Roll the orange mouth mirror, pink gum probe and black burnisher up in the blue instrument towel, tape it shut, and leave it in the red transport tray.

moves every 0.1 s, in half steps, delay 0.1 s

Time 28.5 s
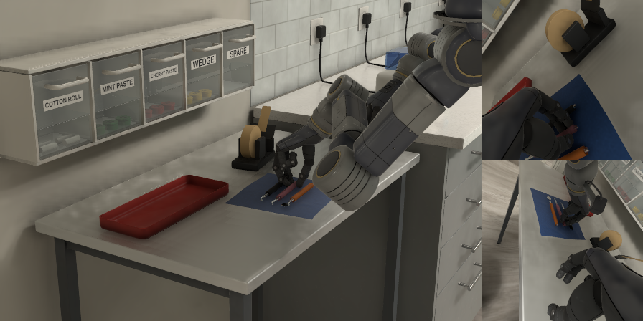C519 R581631676500600500408500461040t515519625i524574625m506574626r490540566l478539560e671563723 L524646641495599489591500459008t515467624i524444626m506443625r490458556l478458551e542616560

hold
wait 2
Rt500506500i500495500m500495500 Lt501493498i499504498m500503498
Lt499500500i500501500m500501500
Rt500506500i500495500m500494500 Lt500501500i500498500m500498500
Rt500504499i500498500m500498499 Lt500502500i500497500m500497500
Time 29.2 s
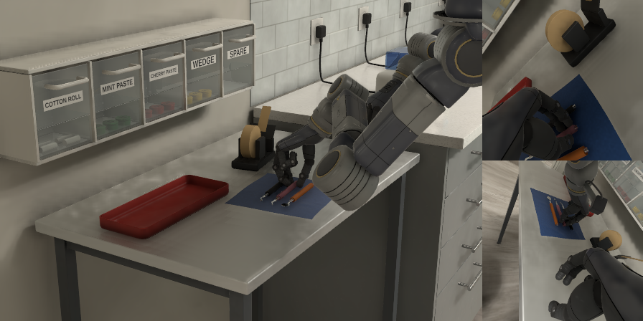C519 R581631676500600500408500461031t515524625i524570625m506570626r490540566l478539560e671563723 L525646641495599489591500459010t514468625i524444626m506442626r490458556l478458551e542616561

Rt500508498i500496499m500496498r500500498l501500498 Lt500503500i500496500m500496500
Rt500501500i500499500m500499500r500501500l501500500 Lt500508500i500489500m500492500r500501502l500501501
Rr500500501 Lt500505500i500491500m500493500r500503503l501503503
Rr500500501l500500501 Lt501502500r500501506l501502505
Rt500498500 Lm500498500r500501504
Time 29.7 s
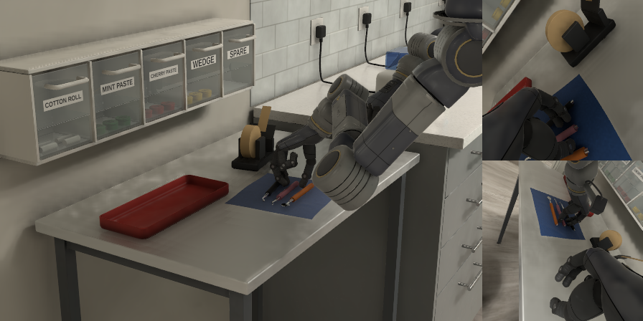C519 R581631676500600500408500461025t515528624i524568625m506567625r490540566l479539559e671563723 L525646642495599489591500459026t514474624i524433626m506434625r490460559l479461553e542616561

Lr500501503
L500498497r500500502l500500502
L500494497r500500502
L502484499r500500502l500500502
L502474499r500500502l500500502
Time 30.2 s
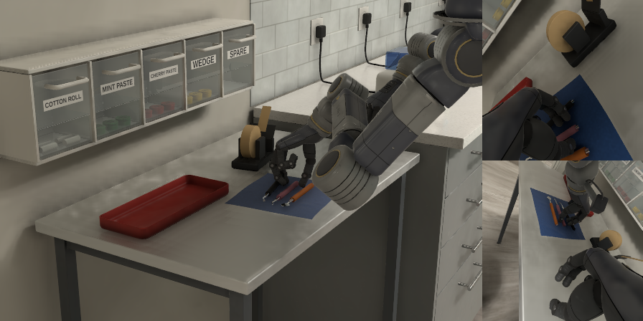C519 R581631676500600500408500461026t515526624i524568625m506567625r490540566l479539560e671563723 L524645641495599489591500459026t515474625i524432626m506433625r490460564l479461557e542616561

R485504479500490500500 L501470489502510499500
R453512445500472500500 L504476473500528497500r500499501e495492454
R430516420500460500500 L505486459502542496500e502494425
R424518413500456500500 L503494451502550496500r500500501
R426518413500456500500e346518504 L506498448502552496500
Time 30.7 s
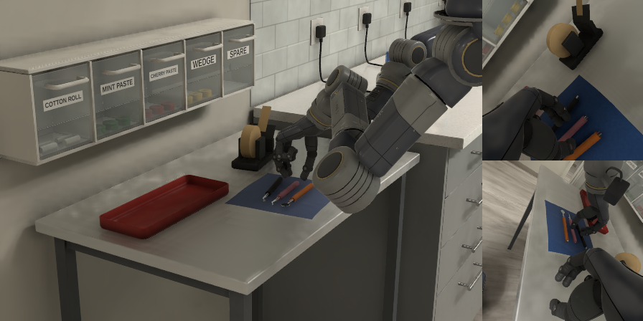C519 R569634664500600500419500442026t515526624i524568625m506567625r490540566l479539560e653567728 L525640636494599491579499439026t515474625i524432626m506433625r490460565l478461559e541614552

R429518413501456502500 L510498450502552496500
R433518418501460502500 L510498450502554496500
R439524425498464501500 L507498449502554493500
R455530444498472501500 L505500451500552494500
R476538465e454524476 L507500452502552496500e509458437
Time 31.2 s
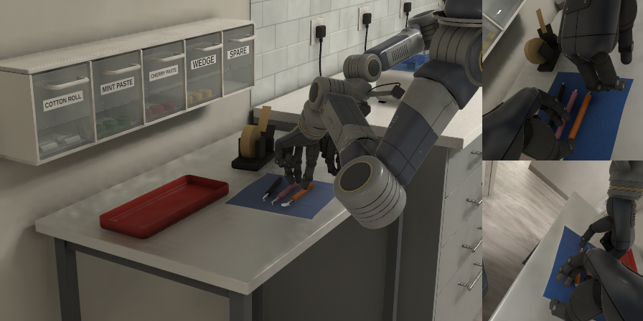C519 R551641642501600500446500416026t515526624i524568625m506567625r490540566l479539560e615574724 L527639622495600495540498408026t515474625i524432626m506433625r490460566l478461559e548610528

R491536484e481518487 L507500452502554496500
R500524497e495512494 L508498451500554494500
R503512500 L507498452500554494500
L507500452502554496500
L507502455503550495500
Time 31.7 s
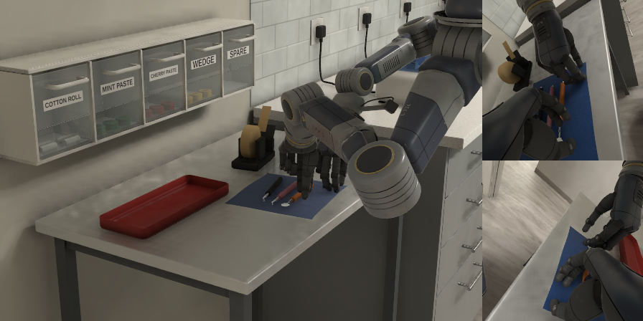C519 R548647639500600500449500414026t515526624i524567625m506567625r490540566l479539560e609578720 L528639609497600498490498401026t515474625i524432626m506433625r490460566l478461559e550599513

L506506461503546495500
Rm501501500 L508518475500536497500
L509534498
Rt500501500 L508536509
L505524506500500500500
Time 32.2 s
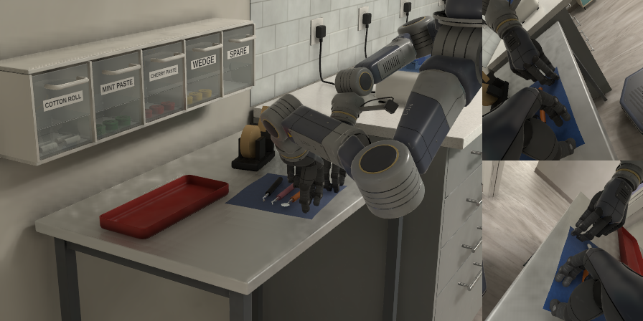C519 R548647639500600500449500414026t515526624i524567625m507567625r490540566l479539560e609578720 L530645603500600500461500408026t515474625i524432626m506433625r490460566l478461559e551599512

Rt500501501 L504512502
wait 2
Rm499500500 L500506500
Li499500500
R503506500t500507499i500495500m500495500 Lt500495500i500506500m500505500
R500506497 L501506502
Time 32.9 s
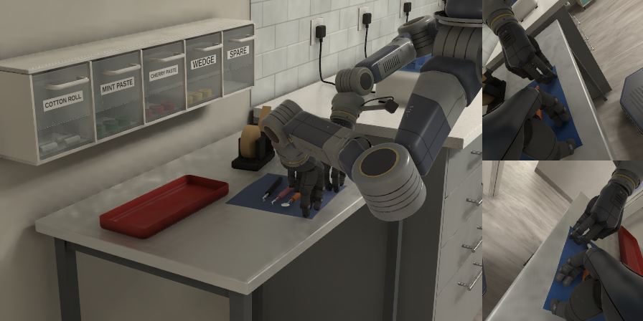C519 R548647639500600500449500414026t515527625i524567625m506568625r490540566l479539560e608578720 L530647603500600500461500408026t515474624i524433626m506433625r490460566l478461559e552600513

R499506493i500495500m500495500 L504506505t500494500i500506500m500505500
R500504494t500504500i500494500m500495500 L504506505t500494500i500507500m500505500
R500504497t500503500i500495500m500495500 L505506506t500494500i500507500m500505500
R499504496t500503500i500495500m500495500 L505506506t500493499i500508499m500505500
R500504497t500504500i500494500m500495500 L505506506500500500500t500493499i500508499m500505500
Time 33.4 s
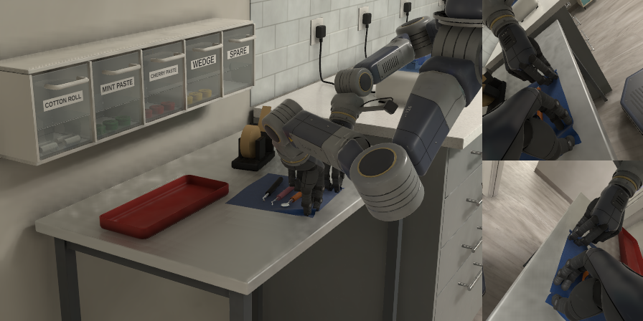C519 R548647637500600500449500414011t515534624i524560626m507560625r490540566l479539560e607578719 L531647605500600500461501408012t515468625i524441626m506441625r490460566l478461559e551600513

R500504497i500495500m500495500 L505506506i499507500m500505500
Rt500504500i500494500m500495500 L505506503t500495500i499506499m500505500
R503504500t500504500i500494499m500495500 L504504502t500496500i500506499m500505500
Rt500504500i500494499m500495500 Lt500496500m500505500
Rt500504500i500494499m500495500 Lt500494500m500505500
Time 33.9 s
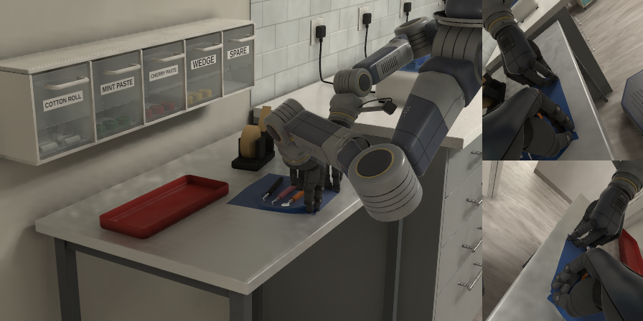C519 R547647636500600500449500414000t515539624i524552626m507552625r490540566l479539560e606579719 L532647606501600501461501408000t515462625i524450626m506448626r490460566l478461559e551601514

R504504502t501505500m500496500 Lt500493499
Rt501506500 Lt500491499m500502499
Lt501491497i498504498m499505497r500500499
Rt501505498i499499499m499497498 Lt501485495i497507497m499507496r500500497l501500498
Rt501510496i498496499m499494497r500500498l500500499 Lt502481493i496509497m499510495
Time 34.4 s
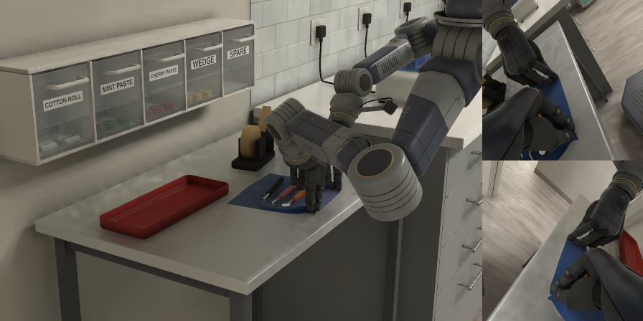C519 R547646636500600500449500414000t514541626i524547625m507549626r490540566l479539560e606578719 L532646606500600501461501408000t515461626i525451625m507450627r490460566l478461559e551601514

Rt502515494i498494498m499492496r500500497l501500497 Lr500500497l501499497
Rt502517494i498494498m499491496r500500497 Lr500500497
Rt502516494r500500497l501501497 Lr500500497l500500498
Rm498492496r500500497l501500497 Lr500500497l500500498
Rr500500497l500500498 Lr500500497l500500498
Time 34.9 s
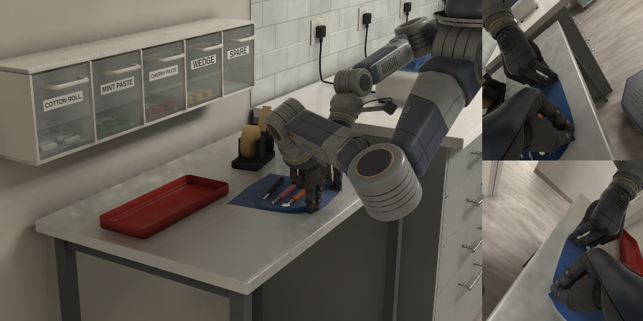C519 R547647636500600500449500414000t515542625i524546624m507547626r490540563l479539557e606579719 L532646606500600501461501408000t514462626i524452625m508451626r490460561l479460556e551601514

Rr500500497l500500498 Ll500499498
Rr500501497l500500498 Lr500499498l500499498
R494492505498500494500l500501498 L493492504496500493500l500499498
R483474511494500487500r500501498l500501498 L482472510491500484500r499499498e453474524
R476460515490500479500 L475460514488500476500r499499499l500499499
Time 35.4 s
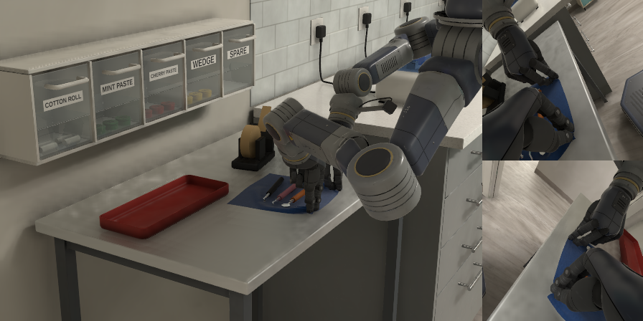C519 R547646637502600499449500414000t514543624i524546624m505547626r490540558l479540553e606579719 L531646606503600499461500408000t514462626i524452625m508451626r491460558l479459552e549600515

R473458515488500476500r500501498l500501499 L473458515485500473500l500499499
R470466515485500473500l500501499 L472464516484500472500r500498499
R469474516487500472500r499501499l500501499 L469474519485500470500
R466486518487500472500t501500500i499504501m501503500r499501501l500500501e460506471 L466486518484500469500
R463498521485500470500r500500504l501499504e459508467 L466498518484500469500
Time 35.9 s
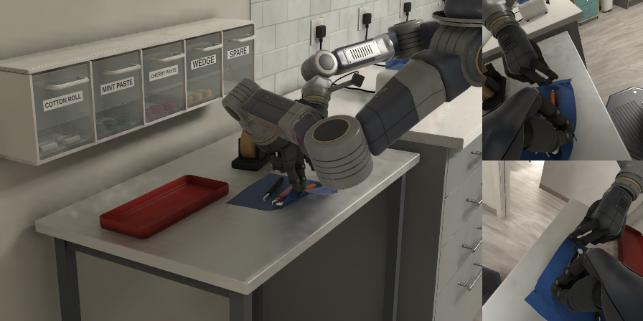C519 R539637640525596488449502414000t514543624i524546624m505547626r490542556l478541551e600579715 L524636610528595486461498408000t514462626i524452625m508451626r490458556l478458551e533592528

R461508520484500472500t501503499i499502500m501501499r500499506l501498505e454516458 L464510520485500470500
R463518518485500473500l501499504 L464518520485500470500
R466526518488500476500i500498500r500499503l500499503 L465528517484500472500
R469532519490502479500r500500501l500500501 L465536517486500475500
R478526514494502487500i500498499m499499499 L476528512491500484500
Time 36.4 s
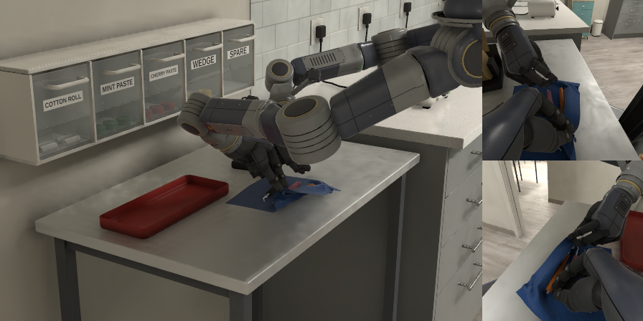C519 R529639645549584475450503413000t515543624i524551626m506550626r490541562l479540556e588583703 L514639615554580473460496409000t514462626i523452625m508451626r490457556l478458551e524589549

R492512506498500494500t500502499i500499499m499500499 L493512504495500494500
Rr500500501l501500501 L502500499
Rt501503499i499499500m500499500l501500500
Rt501503499m500498500r500500499l500500499
hold
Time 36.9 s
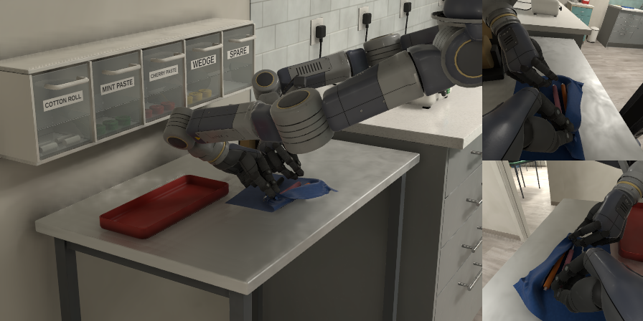C519 R527643647554580473450504413000t515544624i525551625m505551625r490541563l479539557e584585697 L511642617560574470459496409000t514462626i523452625m508451626r490457556l478458551e523589560

Rm500499499r500500498
R501500502t501502499 L503500503
hold
R504498502t501503499
hold
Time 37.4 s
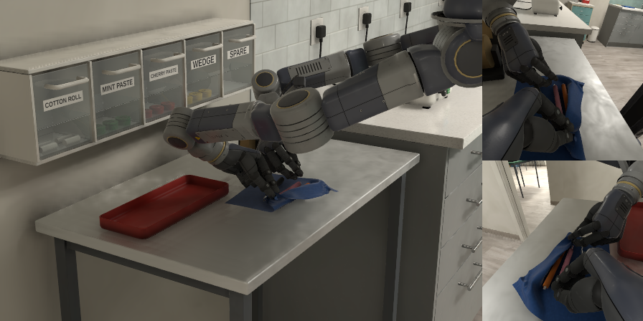C519 R526643647554580473450504413000t515543624i524551626m506551625r490541561l478539556e583585697 L511643617560574470459496409000t514462626i523452625m508451626r490457556l478458551e523589560

R503498500l501501499
R504496499501502502500
R512486495509510508500t500497499i500504500m500504500r500500501l501500501
R519474492516518515500t500488501i502512501m500512501r500500502l500500502
R527472488518524521500t500483500i501516501m500517501r500501503e554470567
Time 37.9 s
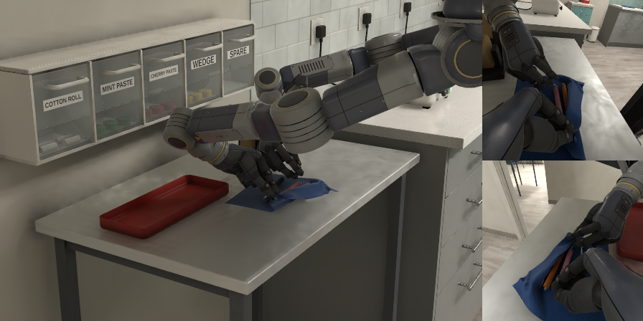C519 R527642647551582474447506415000t515543624i524551626m506551625r490541561l479540555e586584701 L511643617560574470459496409000t514462626i523452625m508451626r490457556l478458551e523589560

R531478481523528525500t500485500i500514500r500500502l500500502
R535486476525530526500t500492500i499507499r500500502
R535494470525532526500
R534498469525532526500m501500499r500499502l500499501
R532500470521526524500
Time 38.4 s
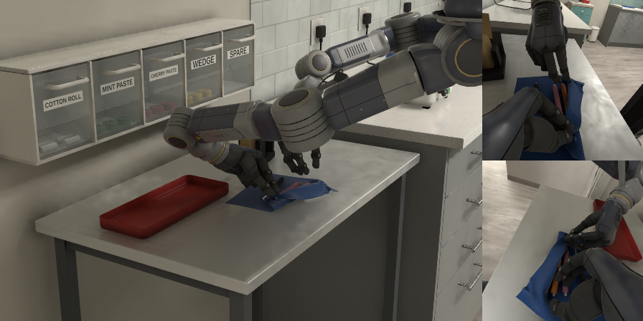C519 R534638642525595484425508434027t515526624i524568626m506568626r490541565l479540558e599572716 L511643617560574470459496409000t514462626i523452625m508451626r490457556l478458551e523589560

R532500473518524521500t500501500
R529506475516522518500
R525514477516520518500e482512489 Le500502506
R515520484512516514500e487530490
R505524493
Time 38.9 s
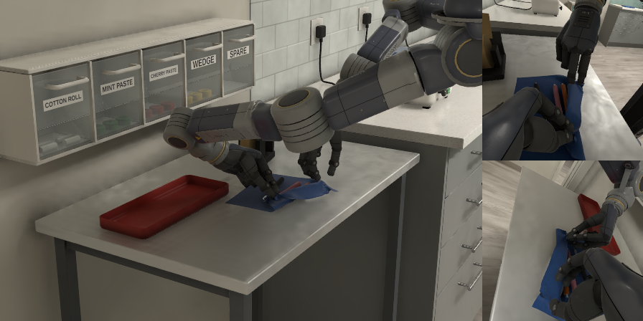C519 R541640636503600498412502453026t515526624i524568626m507568625r490540566l478539559e597562716 L511643617560574470459496409000t514462626i523452625m508451626r490457556l478458551e523589561

R502530499
R503532500
R503522500
hold
R501504502
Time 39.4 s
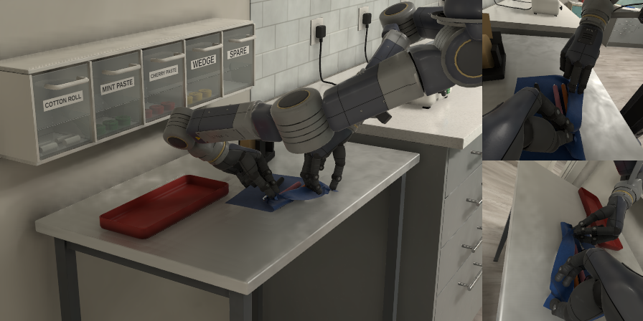C519 R541647635500600500410500456026t515526624i524567625m507568625r490540566l478539559e596569714 L511643617560574470459496409000t514462626i523452625m508451626r490457556l478458551e523589560

Ri499500500
Ri499500500
R500504500t500504500i500495500m500496500
R499504498i500496500
R497504497t500505500i500496500m500496500
R497504497t500504500i500496500m500496500
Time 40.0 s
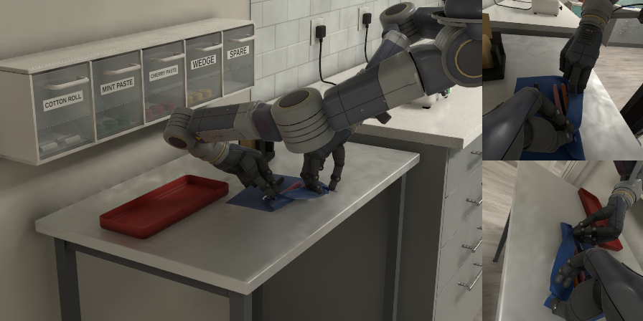C519 R541647635500600500410500456021t515528624i524564625m507565625r490540566l478539559e596569714 L511643617560574470459496409000t514462626i523452625m508451626r490457556l478458551e523589561

R496504495t500504500i500496500m500496500
R495504497t500505500i500496500m500496500
R495504497t500505500i500496500m500496500
R495504497t501506499i500496500m500496500
R496506498t501506499i500496500m500495500
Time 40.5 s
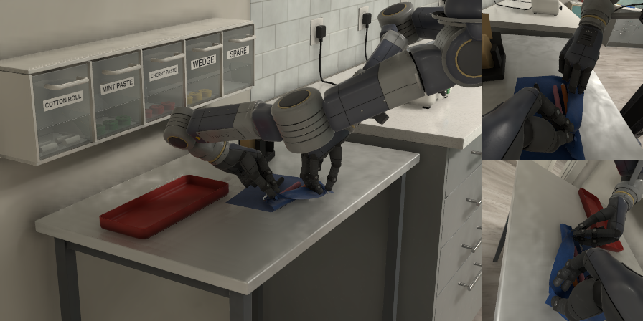C519 R540647634501600500410501456012t514532625i524558625m506559625r490540566l478539559e594569713 L511643617560574470459496409000t514462626i523452625m508451626r490457556l478458551e523589561

Rt501506500i500496500m500495500
R500504500i500496500m500495500
Rt500504500i500496500m500495500
Rt500506500i500495500m500495500
Rt500507499i500496499m500495500
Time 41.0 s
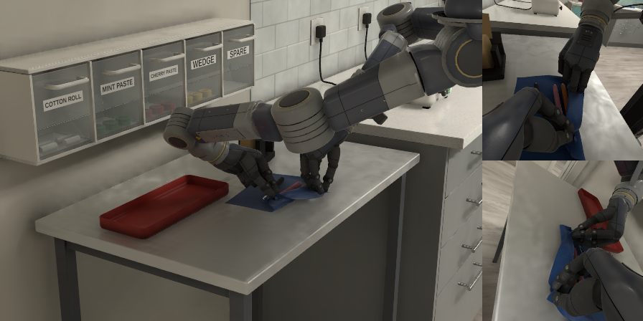C519 R539647633500600500410500456000t515537625i524552625m507551625r490540566l478539559e594569713 L511643617560574470459496409000t514462626i523452625m508451626r490457556l478458551e523589561

Rt500507499i500496499
Ri500499500m500498499
Rt501511497i499497499m499496498r500500499
Rt501516494i498494498m499493496r500500497l501501498
Rt502519493i497493497m499491496
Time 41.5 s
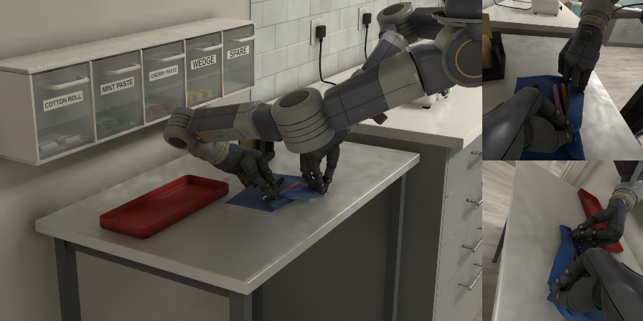C519 R539646633500600500410500456000t515539626i524549625m507549626r490540566l478539559e594569713 L511643617560574470459496409000t514462626i523452625m508451626r490457556l478458551e523589561

Rr500500497l501501497
Rm498492496r500500497
Rr500500497l500500498
Rr500500497l500500498
R503502500r500500497l500500498
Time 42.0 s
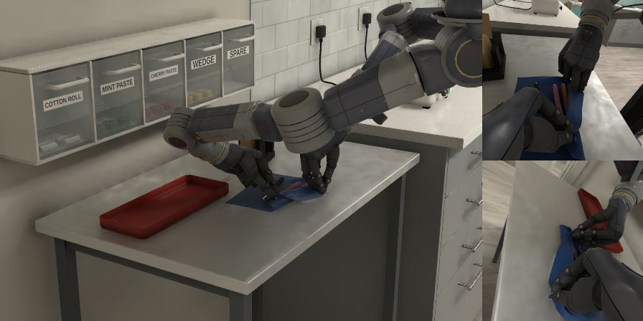C519 R539647633500600500410500456000t515541625i523549625m506548625r490540561l479540556e594569713 L511643617560574470459496409000t514462626i523452625m508451626r490457556l478458551e523589561

R503498500l500501498
R502496499r500501497l500501498
Rl500501498
hold
Rr499501499l500501499
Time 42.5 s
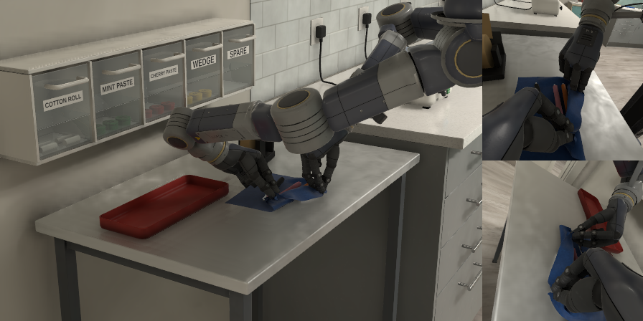C519 R539646633500600500410500456000t515542625i523548625m506547625r491541557l479541552e594569713 L511643617560574470459496409000t514462626i523452625m508451626r490457556l478458551e523589560

hold
R503500500r499502499
R503494503497496497500e497478500
R501480510490488488500e500442506
R496468517484480482500e508442512
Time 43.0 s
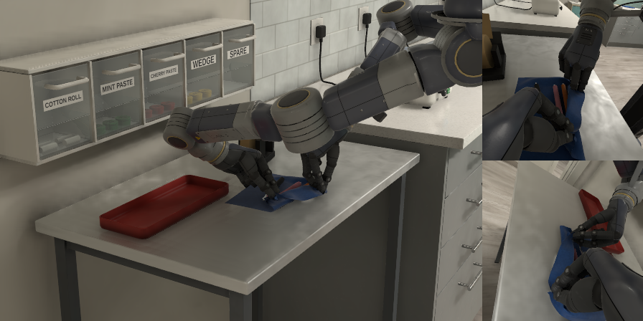C519 R539645633503600499412502453000t515544624i523548625m506546625r490542556l478542551e594567713 L511643617560574470459496409000t514462626i523452625m508451626r490457556l478458551e523589561

R490468519482478481500e521486516 Le497496505
R486472517480480483500e528538518
R486478517479478481500i498492497e522562510
R486486520480474480500t500504498i500499499m500502499r500500501l500499501
R481492518480474480500t500503499m500502500r500499503l501498503
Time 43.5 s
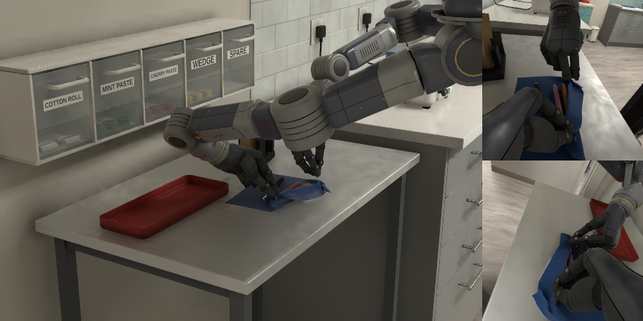C519 R536638638522596484423507436000t516544624i524550625m506546625r490543556l478542551e598567716 L511643617560574469459495409000t514462626i523452625m508451626r490457556l478458551e523588561

R477498517480474480500t500505498i499498499m500501499r500499505l501498504
R476506518480474480500t500510497i498495498m500497498r500500501l501500501
R476512518480476480500t500503499i499497499m500500499r500501498l500501498
R476522518482478481500t500502499i499498499m500500501r500500499l500500499
R476528518483478483500r500500501l500499501
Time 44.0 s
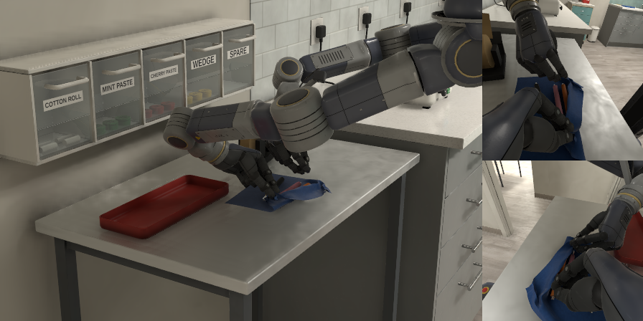C519 R530639643545585474442506419000t516544624i524551626m506549624r490542558l478541553e592580708 L511643617560574470459496409000t514462626i523452625m508451626r490457556l478458551e523588560

R483520511487486488500r500499502
R495508504496494495500
hold
Rm500501500 L506498500
Rt501502499
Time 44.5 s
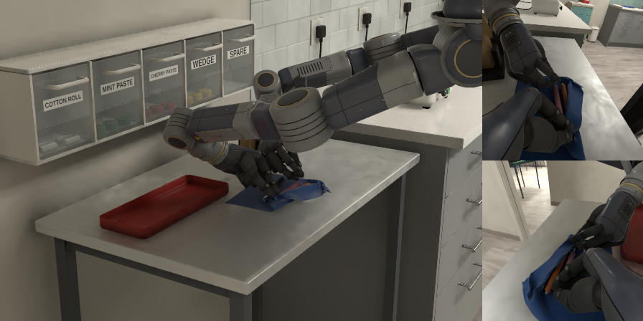C519 R527643645554580473450504413000t516544624i524551625m506549625r490541560l478540554e584584697 L511643617560574470459496409000t514462626i523452625m508451626r490457556l478458551e523588560

hold
R504496499503504500500t501501499i500499500m499501500r500500501l501500501
R512484495511518507500t500496500i500503501m500506501r500500502l501500502e529484544
R520474493517528514500t500488500i502510500m500513501r500499505e550472568
R528474492521534516500t500485501i501512500m500515501r500499505l500500502e558466569
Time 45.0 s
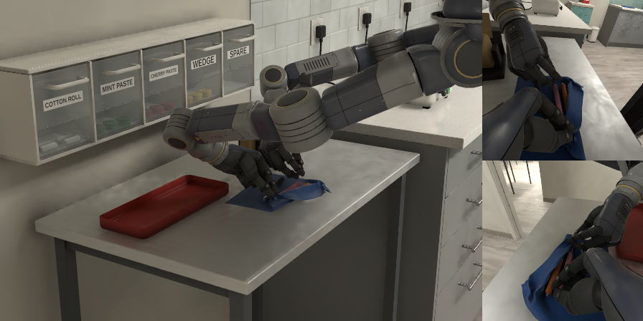C519 R528641644548583473443507418000t516542623i524553626m505553625r490541561l479540556e587583702 L511643617560574470459496409000t514462626i523452625m508451626r490457556l478458551e523588560

R528478490521538516500i500511500m500510500r500499503e552456558
R527484485523540517500i499506500r500500502l500500502
R527490482523538517500m501501500
R527494482521536516500
R525496484520534514500l500500501
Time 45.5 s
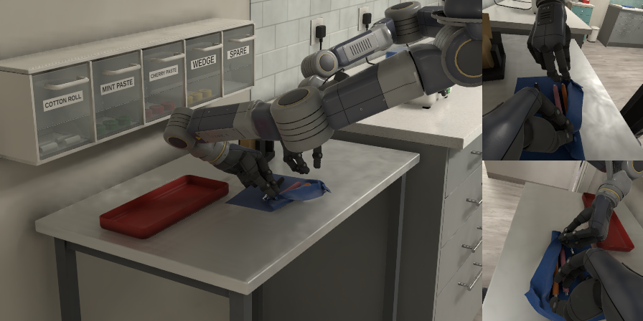C519 R534637642525595480417510446022t516528624i524565626m506565626r490540566l478540558e599568717 L511643617560574470459496409000t514462626i523452625m508451626r490457556l478458551e523588560

R525498484517532514500t499501500i499499499m500499499e487440490
R525498484517532514500e488480489
R523498483519532513500i500499500l501499501 Le501500504
R523498483521536516500
R521498482523538517500
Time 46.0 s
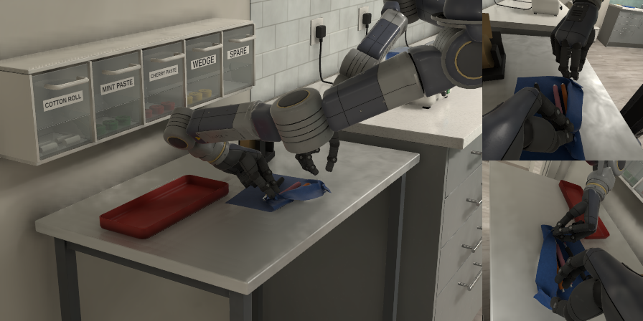C519 R540637638508599493403506475020t515529624i524564625m506564625r490540566l479539560e596555715 L511642617560574470459496409000t514462626i523452625m508451626r490457556l478458551e523589560

R514498488513526512500
R505498496
hold
hold
hold
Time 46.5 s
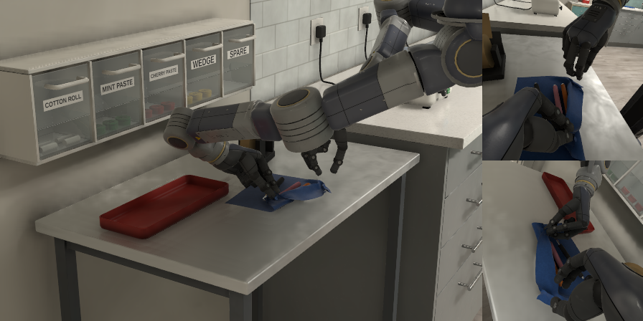C519 R542637636500600500401500490020t515529624i524564625m506564625r490540566l479539560e591560711 L511643617560574470459496409000t514462626i523452625m508451626r490457556l478458551e523588560

Rt500496501i500505501m500498499
Rt500485503i498518503m499486488
Rt500470501i495531501m499482471
Rt500465498i495533497m500483459
Rt500473496i494524495m501493467
Ri495512497m501500481
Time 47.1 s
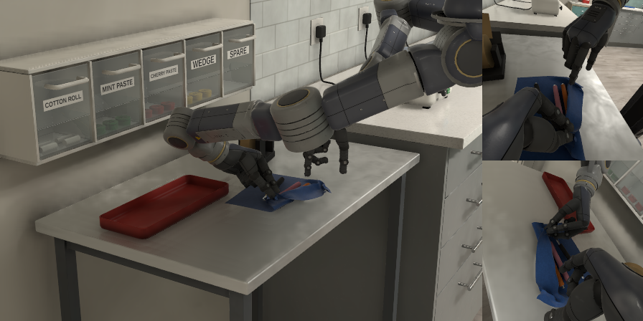C519 R542637636500600500401500490052t515502626i520594627m505545595r490540566l479539560e591560711 L511643617560574470459496409000t514462626i523452625m508451626r490457556l478458551e523588560

Rm501500491
hold
Rt500508501i499497501
R502500499501500502500t500517501i500490501m500500499
R502502499t500516501i500488501
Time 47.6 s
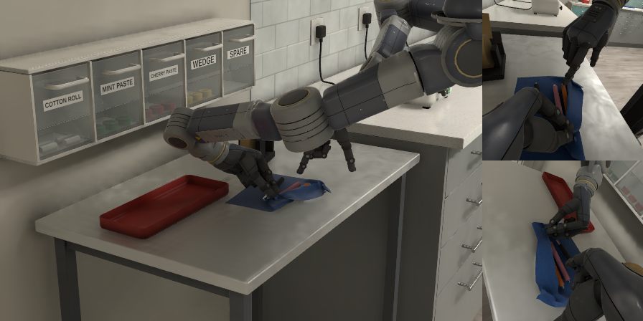C519 R542637636500600500401500490069t515490623i515604624m506543575r490540566l479539560e591560711 L511643617560574470459496409000t514462626i523452625m508451626r490457556l478458551e523588560

Rt500513500i500488500
R503502500t500514500i500489500
R502504499t500514500i500488500
Rt500514500i500488500
R500502500t500510500i500489500
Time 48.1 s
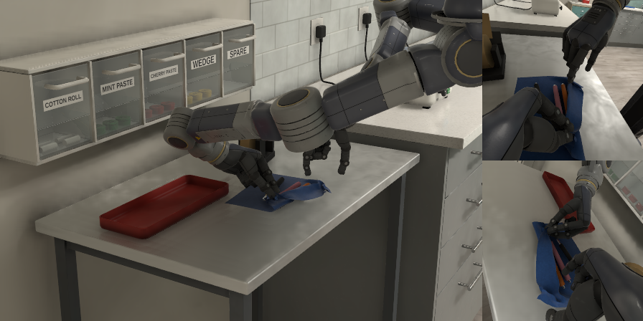C519 R541638636500600500401500490034t515514624i515584626m506543574r490540566l479539560e590561711 L511643617560574470459496409000t514462626i523452625m508451626r490457556l478458551e523588560

R501502502t500508500i500488500
R503502500t500498500i500498500
R502502499t501504499i501493499m500500499r500500499l500500499
R502502499t500503500i500495500m499500500l500500499
R502502499t500504499i500494499m500500499
